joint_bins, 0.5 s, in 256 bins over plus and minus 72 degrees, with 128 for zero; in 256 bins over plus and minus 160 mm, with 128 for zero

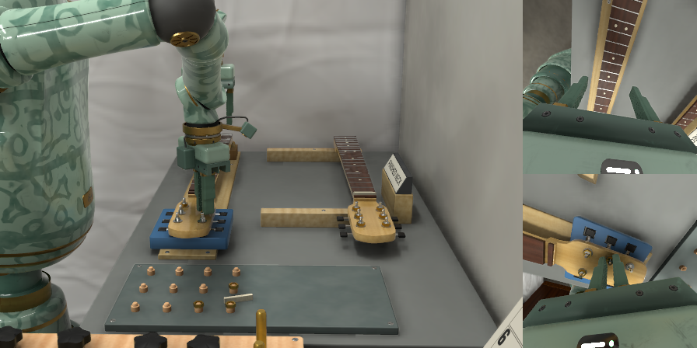R joints 112 7 -121 110 -104 68 -134, 365 -7 53, 1 -1 -100, 55 -83 1, 12. L joints 80 76 -71 134 128 -116 6, 343 313 141, 0 0 -100, 100 0 0, 75. Torso joints 339. Base. Camera 502 -1183 469, -3 96 -29, 100 3 -1

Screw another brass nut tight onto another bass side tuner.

120 133 136 129 117 139 226 0 128 128 128 128 129 128 128 174 127 128 128 128
